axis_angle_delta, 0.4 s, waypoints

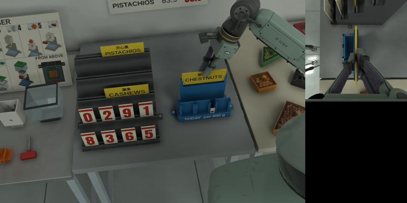R 701 38 188, 3 36 -93, 100 -4 1, 4. Base. Camera -4 275 945, 62 -4 -78, -14 -99 -5

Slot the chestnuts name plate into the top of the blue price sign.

position: 0.0 0.0 -0.4; gripper: 0.0
base: 0.0 0.0 0.0
